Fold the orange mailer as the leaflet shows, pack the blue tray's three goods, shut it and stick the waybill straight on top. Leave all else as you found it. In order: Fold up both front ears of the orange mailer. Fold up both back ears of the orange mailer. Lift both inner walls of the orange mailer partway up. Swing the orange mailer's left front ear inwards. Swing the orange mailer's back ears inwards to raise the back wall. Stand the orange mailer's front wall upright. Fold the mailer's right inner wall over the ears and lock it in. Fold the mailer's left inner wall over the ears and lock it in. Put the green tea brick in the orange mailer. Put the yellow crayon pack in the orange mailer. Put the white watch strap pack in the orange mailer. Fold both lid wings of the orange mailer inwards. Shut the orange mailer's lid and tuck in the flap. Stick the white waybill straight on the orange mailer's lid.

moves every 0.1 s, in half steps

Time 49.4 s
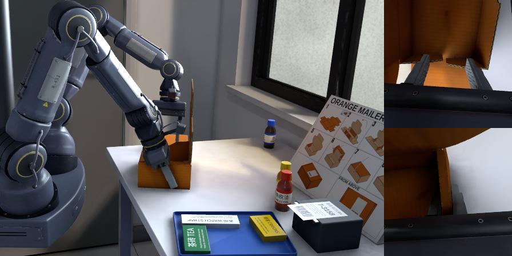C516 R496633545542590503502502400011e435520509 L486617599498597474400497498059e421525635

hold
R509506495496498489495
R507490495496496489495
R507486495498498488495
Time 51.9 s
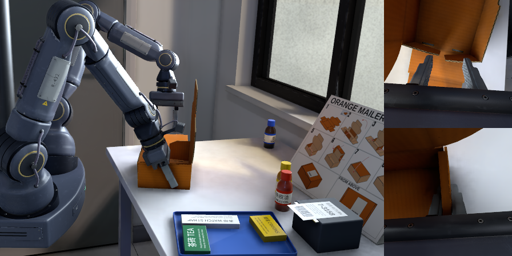C516 R496632545545589501503500400009e433520511 L484609604503598478402498478042e414522634

L488484549513440501500
L488488549511440502491
L490492553506442504500
L492500554496446508494
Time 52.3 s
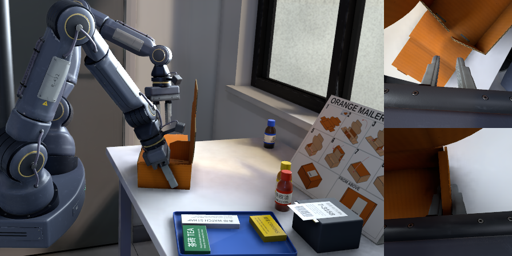C516 R496632545545589501503500400009e433520511 L482607614508599486420498440021e406520633

L496508559485446510500
L501514559474448512494
L501518561470448511500
L503518561470448511494
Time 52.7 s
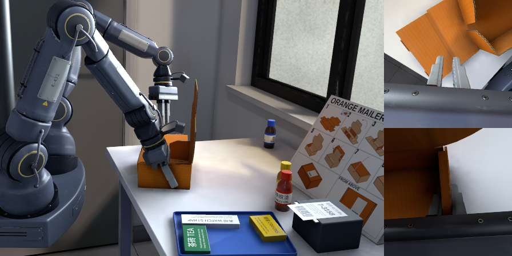C516 R496633545545589501503500400009e433520511 L482610627508596472448480417008e407521635

L503518559470448511500
L503518561470448511493
L503518559472448510500
L501522555472450510500
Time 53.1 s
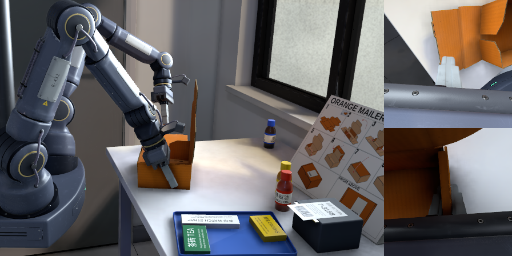C516 R496633545545589501503500400009e433520511 L483614639514589456484458411000e410524639

L502536540479464508500
L505552526487478505500
L505564509494490502500
L505562496500496500500
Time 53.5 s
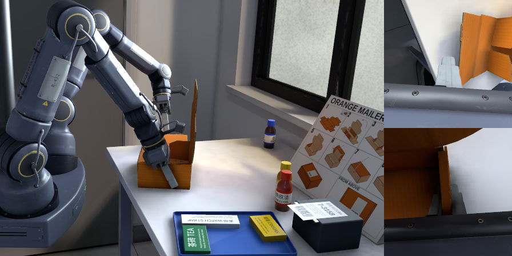C516 R496633545545590501503500400009e433520511 L484623644518585450498450413000e416528644

L496528467508498499500
L489486442515498499500
L489454442526498497500
L494442455535496496500
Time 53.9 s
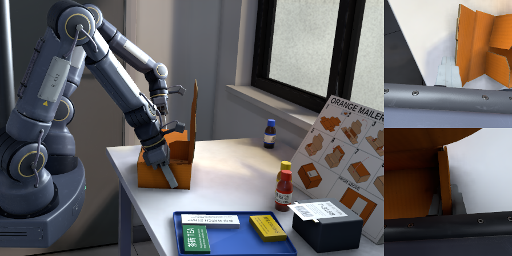C516 R496633545544590501504500400009e433520511 L482622635521590463499462407000e411524639

L501438457530496493500
R506518498 L506436447522496490500
L510438436514496486500
L513442425511498483500
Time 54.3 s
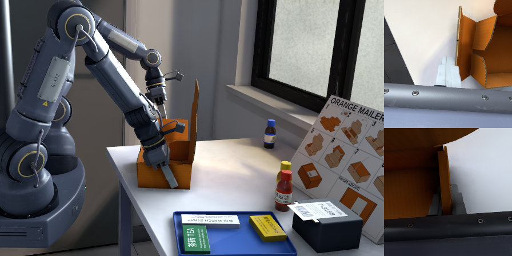C516 R496633545544590501504500400009e433520511 L484609624529593477500476403000e399519632

L518450416512498481500
L519460414515496482510
L521472418517494483508
L522482426520494484527
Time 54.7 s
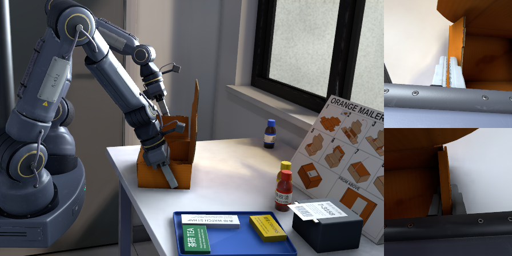C516 R496633545544590502504500400009e433520511 L487602610539591487500485401005e393518631

L523494442523494487500
L524502461524494489540
L524516474515496494500
L523530476506498498540
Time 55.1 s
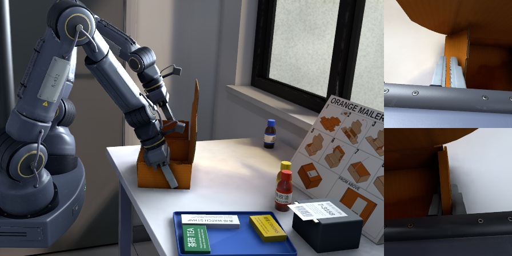C516 R496633545544590502504500400009e433520511 L492603600546589502503500400006e400518630

L521544482500500500540
L517554483499500498540
L514560486499500498540
L510562488500500500530
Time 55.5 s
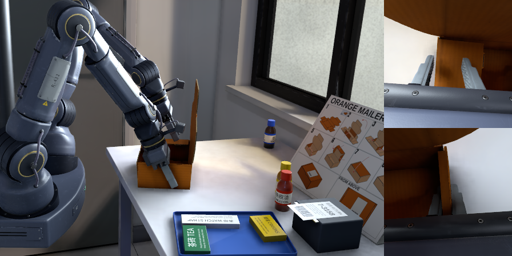C516 R496633545544590502504500400009e433520511 L495614597547588501503500400046e410519628

L507562495
L501566502503500501505
L498560507511500500500
L496550512522500501468
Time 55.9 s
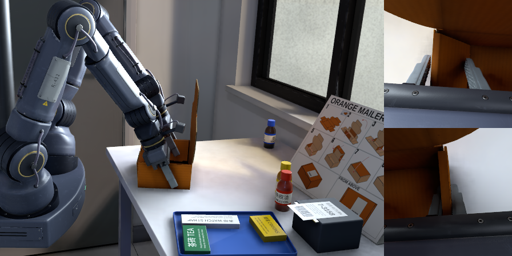C516 R496633545544590502504500400009e433520511 L496626597547588506503505400049e419521625

L496532518526500501500
L496518518524500502460
L496510508517500500490
L496510506515498501490
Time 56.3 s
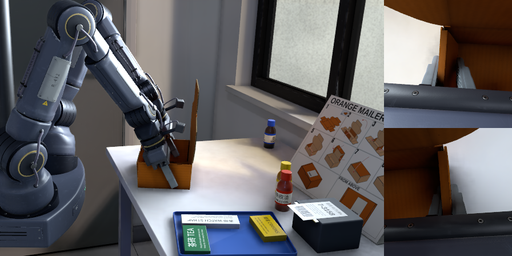C516 R496633545544590501504500400010e434520511 L496628601548587514503514401020e422521622

L497510503512498504490
L496508495508500504492
L499506496494500502491
L498504494479500501493
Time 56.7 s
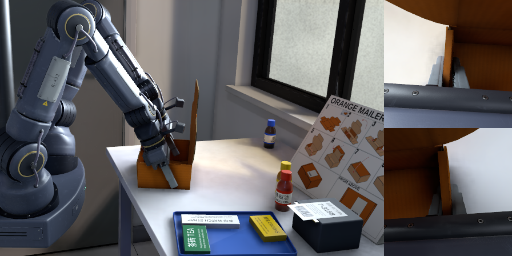C516 R496633545544590501504499400009e433520511 L495628601547588508503507400011e421521623

L498502494471500502494
L497500497473498502495
L498502501492500501495
L499506503511500500495
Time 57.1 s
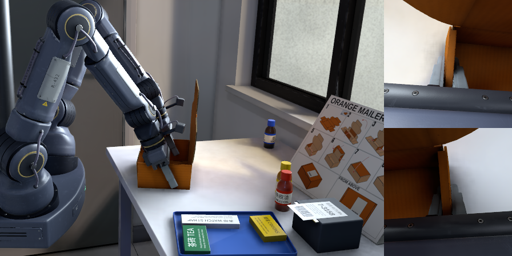C516 R496633545544590502504500400009e433520510 L495628601547588500504498400009e419521627

L501506502509502501500
L500506500
hold
hold
hold
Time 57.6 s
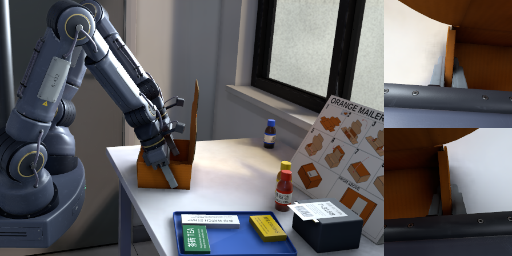C516 R496633545544590501504500400009e433520511 L495628601547588502503500400009e419521626

hold
L500500500500500500500
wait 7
L500500500500500500505
hold
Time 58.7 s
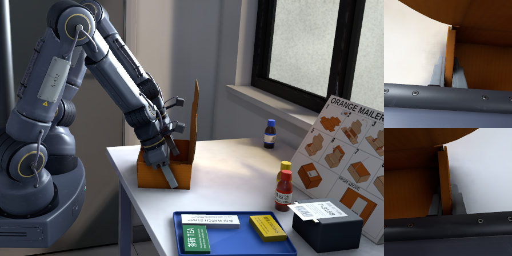C516 R496633545544590501504500400009e433520511 L495628601547588502503500400010e419521626

L500502500
L503516501
L501526504
L501520502500500500497
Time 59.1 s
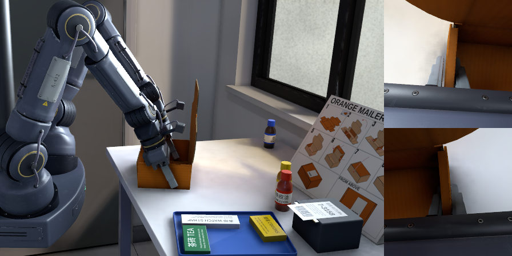C516 R496633545544590502504500400009e433520511 L496632601547588501503500400014e422521625

hold
hold
L501502502502500499489
hold
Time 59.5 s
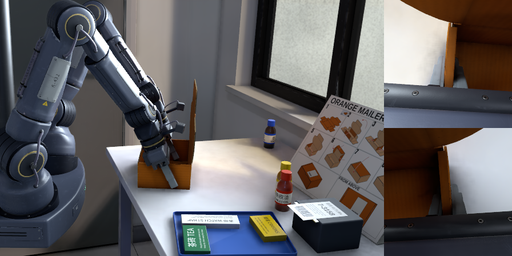C516 R496633545544590502504500400009e433520511 L495632601546589502503500400009e422522625

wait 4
L501504504499498498508
L501506504
L500510504
L501514504
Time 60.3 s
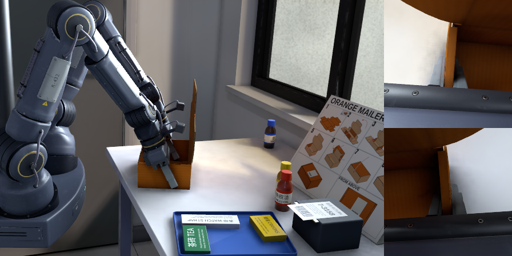C516 R496633545544590502504500400009e434520511 L495632601547588501504500400009e422522625

L501518504502500499500
L501522504
L502524506
L504524505
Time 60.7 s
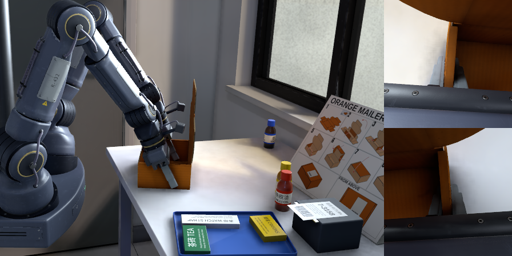C516 R496633545544590502504500400009e434520511 L495632601545589502504500400010e423522625

hold
hold
R506514500501500491516 L504518505498500494516
R504512500 L502514506
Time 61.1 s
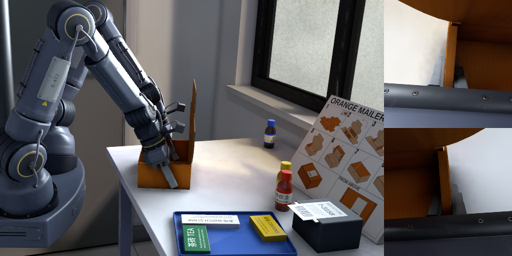C516 R496633545544590502504500400009e434520510 L495633601544590502503501400009e423522625

R502506499 L500510506
R497496499500502494518 L498500505500500496519
R487474499499502503500 L487474505501498504500e475496520
R478448498499500513500 L477446506501498515500e456494531
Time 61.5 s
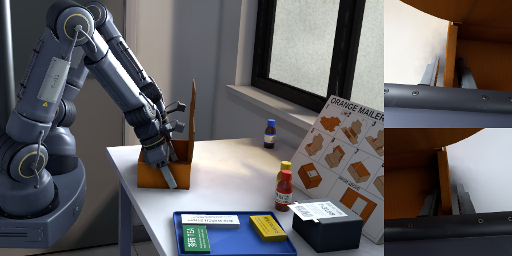C516 R495631545543590501503500400027e432519508 L494632601542591502504500400028e421522627

R469424497499498522500 L469420503499500522500
R464416494499498530500 L462412501499502530500
R472418481497490531506 L463416505499510530504
R490428457496472523500 L473434514501530521500
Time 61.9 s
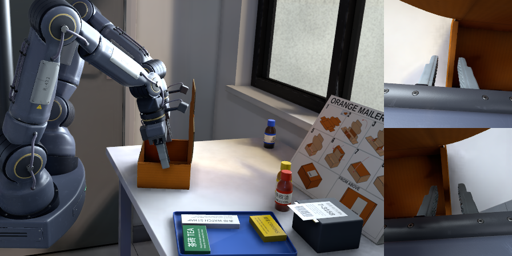C516 R490617544527596501504500400033e428518494 L488617602526596502504501400032e411520631

R510444430494456513504 L484452525502546512503
R521452413495446508500 L490460531505552507500
R527466407494444507504 L494464536504554505503
R529480406493442505500 L493466539504554505500
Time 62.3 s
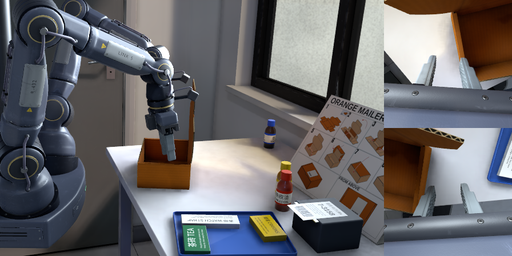C516 R493605527517598504540497408041e423518483 L485606609517598497468503405038e405520632

R531500405493442505504 L493466539504554505503
R530518403491440505500 L493464539506556504500
R529532406491440505504 L495464538506556504500
R528536409493442505500 L493466539504554505500
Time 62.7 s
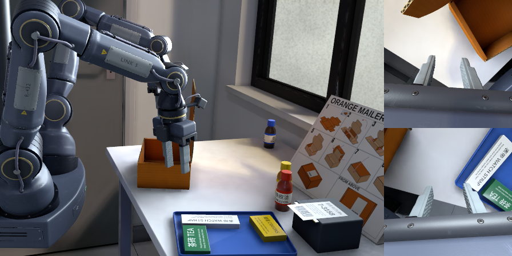C516 R498606510511599505570496428049e425520479 L484599616513599494438504421041e402520633

R530536408493444505504 L495472532503544503500
R530538408493444505500 L496484518503524501500
R530538408493442505505 L498496505501508502503
R529538406493442505500 L498500501
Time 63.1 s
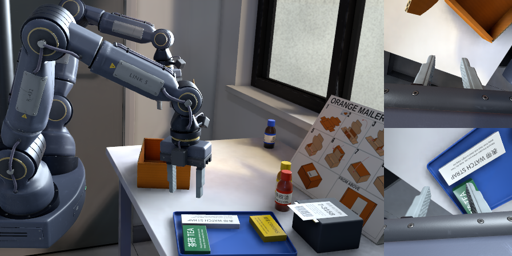C516 R505614491505600505592497462058e432523475 L484594621509599493420503439041e402520633

R527536407493442505504
R528536409493444505500
R523530425493454505500 L497500499
R512518457496474501500
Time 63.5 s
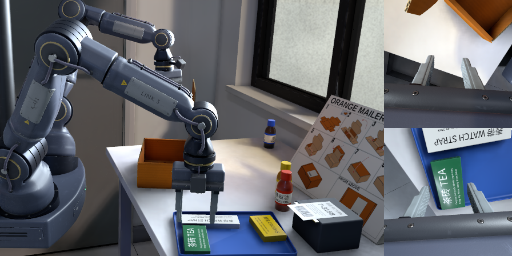C516 R511622470500600501600500504062e441529471 L484595621508599493420503440044e402520633

hold
hold
hold
hold
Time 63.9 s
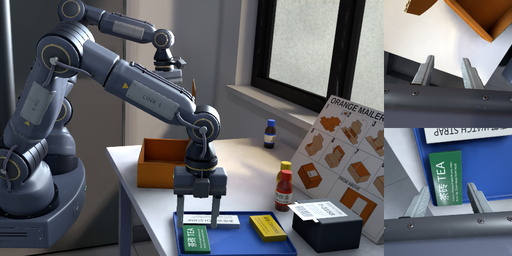C516 R512623469500600501600500508062e441530470 L484595621509599493420503440044e402520633

hold
hold
hold
L496500501
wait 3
R497520503
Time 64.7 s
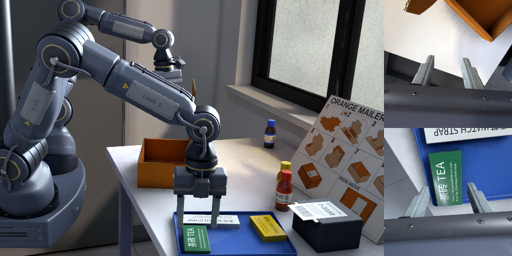C516 R512623469500600501600500508062e441530470 L483595621509599493420503439044e402520633

R496540506
R497546503
R499534503
R507518502
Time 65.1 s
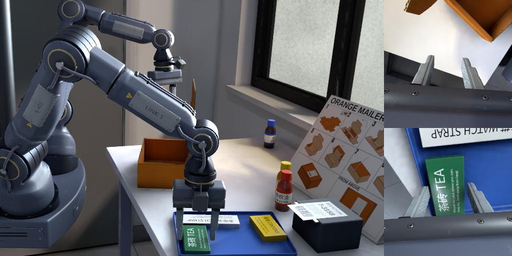C516 R512631470500600501600500508062e444532470 L483595621509599493420503439044e402520633

R513506501
R511506500
R504510500
hold
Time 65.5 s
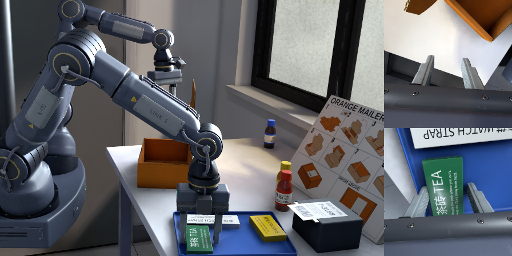C516 R514633470500600501600500508062e447533470 L483595621509599493420503439044e402520633

hold
R498500501
R498500501500500500490
hold
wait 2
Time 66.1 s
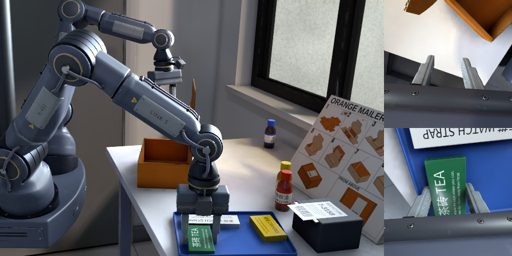C516 R514634470500600501600500507055e447534470 L483595621509599493420503439044e402520633

R498498501500500500497
R498498501500500500496
R498490501
R498476501
R498456501
R498440501
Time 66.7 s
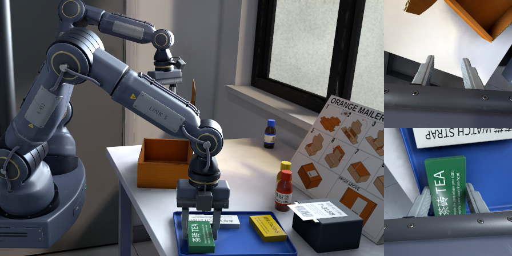C516 R514629470499600501600500507055e445532470 L483595621508599493420503439044e402520633

R498446501
R498470501
hold
hold
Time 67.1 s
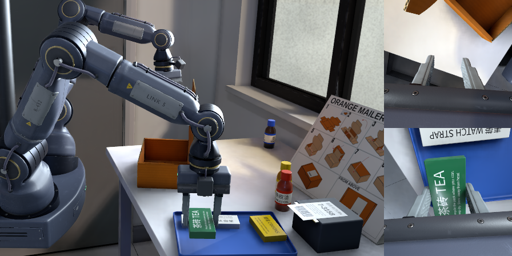C516 R514622470499600501600501507055e443530471 L483595621508599493420503439044e402520633

hold
R479486540
R457474580
R445464604
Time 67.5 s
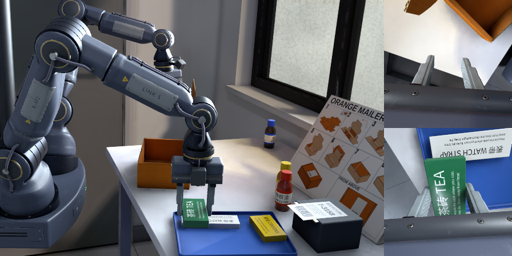C516 R510620478500600501600500508055e439528473 L484595621508599493420503439044e402520633

R445466599500502500500
R447466599
R447466599
R446466601
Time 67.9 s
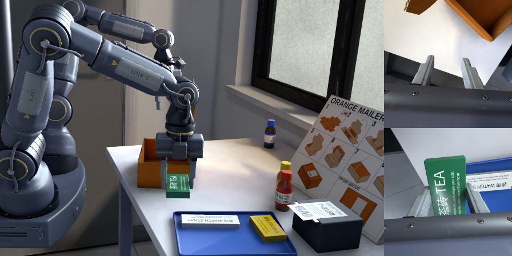C516 R498613501500600500600500507055e431522477 L483595621508599493420503439044e402520633

R448468600
R450472602500502500500
R458478605
R469488607
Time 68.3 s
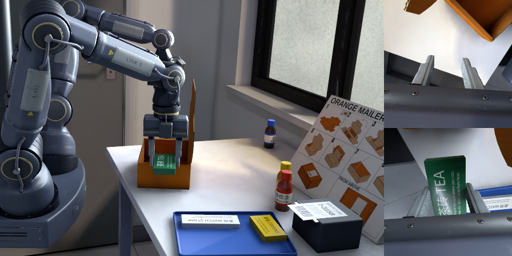C516 R489608522500600500600500506055e428520480 L483595621509599493420503439044e402520633

R479496615
R489504615
R494506615502502499500
R496508615
